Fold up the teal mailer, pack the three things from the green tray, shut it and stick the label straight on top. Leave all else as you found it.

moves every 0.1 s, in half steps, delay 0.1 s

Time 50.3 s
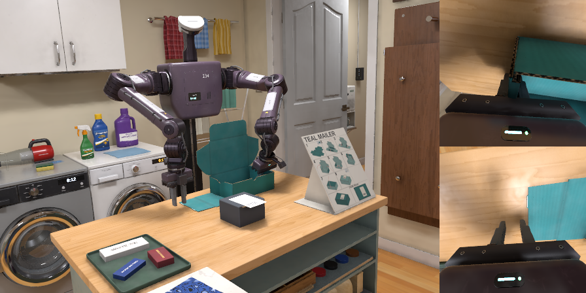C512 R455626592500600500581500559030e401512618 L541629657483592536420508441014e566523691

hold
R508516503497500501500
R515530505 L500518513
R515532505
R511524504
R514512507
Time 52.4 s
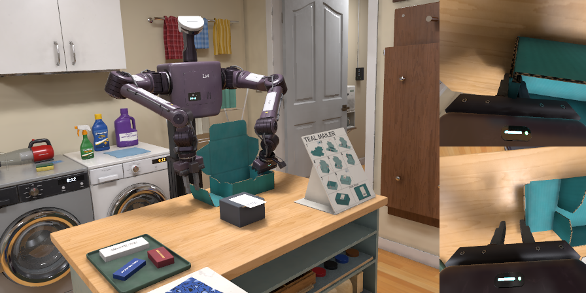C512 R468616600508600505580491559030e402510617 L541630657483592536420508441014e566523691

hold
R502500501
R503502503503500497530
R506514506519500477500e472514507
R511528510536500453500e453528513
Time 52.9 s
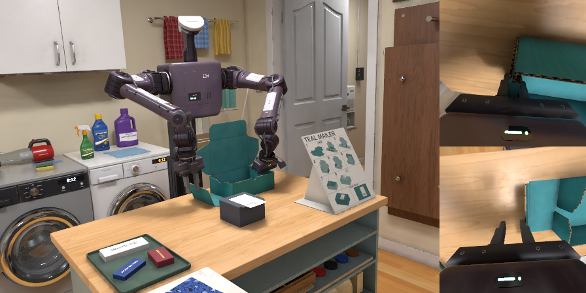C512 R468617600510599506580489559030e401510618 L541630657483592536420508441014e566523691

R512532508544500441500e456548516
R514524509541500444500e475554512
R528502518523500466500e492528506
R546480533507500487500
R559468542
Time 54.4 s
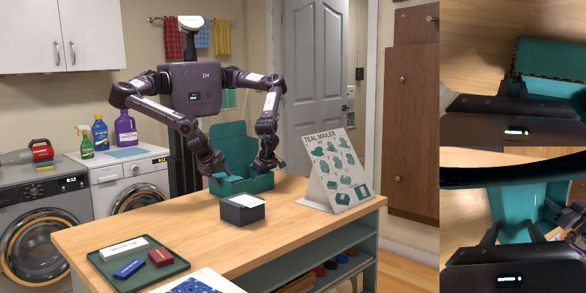C512 R500615624542586530569449550060e406520617 L541629657483592536420508441014e566522691

R497536508485496567500
R488534504500494568500
R477534500512492562500
R467528493515496554500
R458522487514500545500
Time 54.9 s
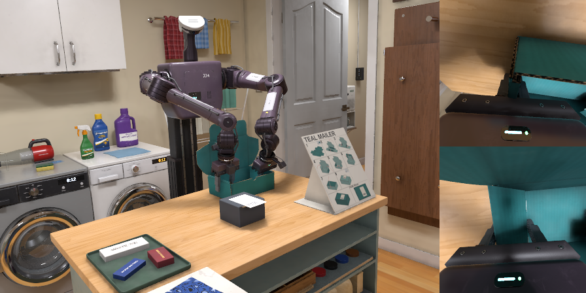C512 R498624626486596524581497559061e446518620 L541629657483592536420508441014e566523691

R468510489507502528500
Re526502516
hold
hold
hold
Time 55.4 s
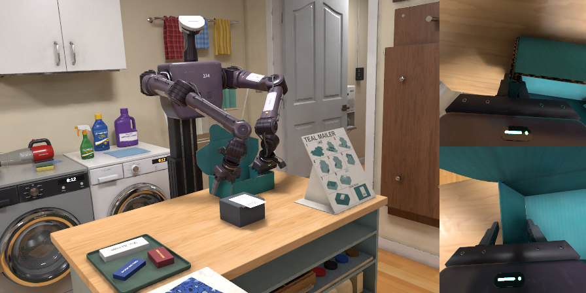C512 R494627624467590530580510559061e461522628 L541629657483592536420508441014e566523691

R488498492499498502460
R485496488499498502460
R485496488500500500460 L500522513
hold
L502526513
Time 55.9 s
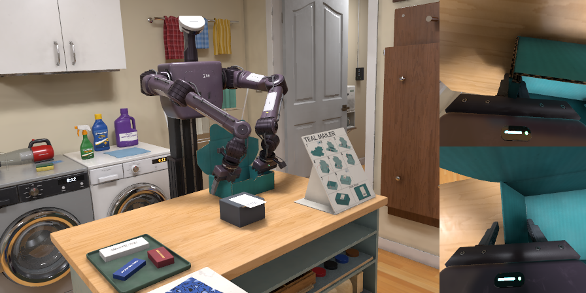C512 R493627624467590529580510559062e460521627 L540629657482592536420508440014e566523691

R488498492501500504460
R488498492499500504473 L503528516
R490500492 L503530516
R492508493
R495516496
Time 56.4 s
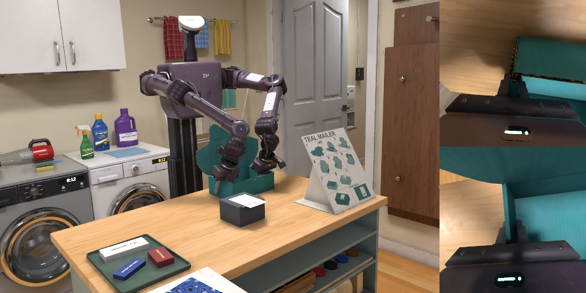C512 R492627623468590530580509559015e459521627 L540629657482592535420507440014e566523691

R495520496
R497528497
R497532497
R496536499
R494536500
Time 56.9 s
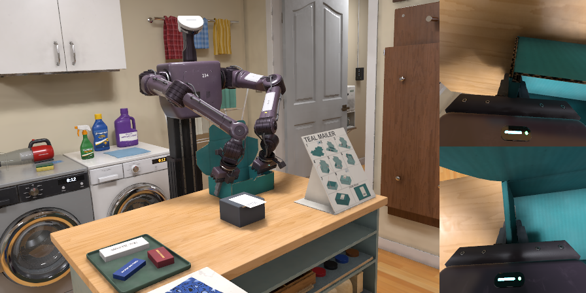C512 R492629623469591528580509559015e459523627 L540629657483592535420508441014e565523690

R493536502
hold
hold
hold
R492512499504500508500 L503512510508500503500
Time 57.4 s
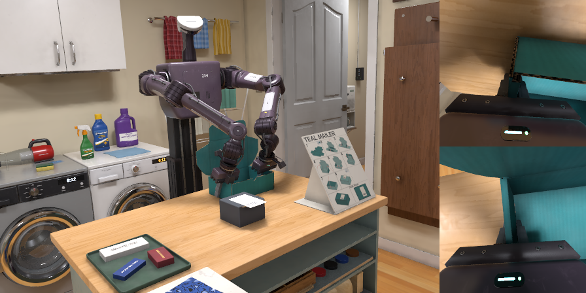C512 R493630622471592526580509559015e458523626 L540629657483592535420508441014e565523690

R492494497501500503500 L503494503502502501500
R487486502499508502500 L506490494502508501500
R480486508499518504500 L507488487503514499500
R473488512497520503500 L503488486501518496500
R471490509497520503500 L502488484499520496500
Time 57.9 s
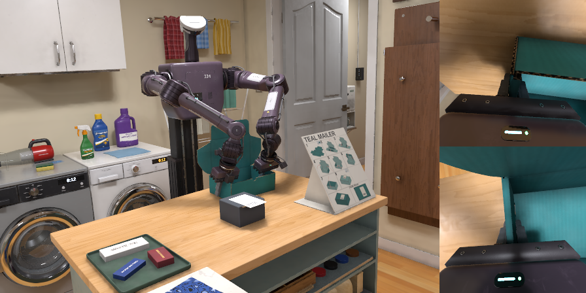C512 R493628622473592528583507555013e452521622 L542628654483592536417506445013e565521690

R476494508499520504500 L503494480499520496500
R478498507499520504500 L506500477501518496500
R483500507499520504500 L509502475501520496500
R483502507498518506500 L507500479499518496500
R485500505499510504500 L503500491500512494500
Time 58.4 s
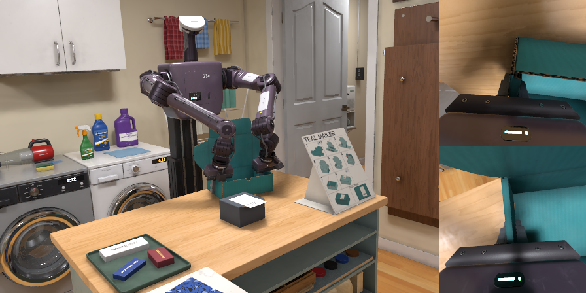C512 R488627625479593532592507538013e442520619 L542627647490592538408506461013e555521683

hold
hold
hold
hold
B499496502
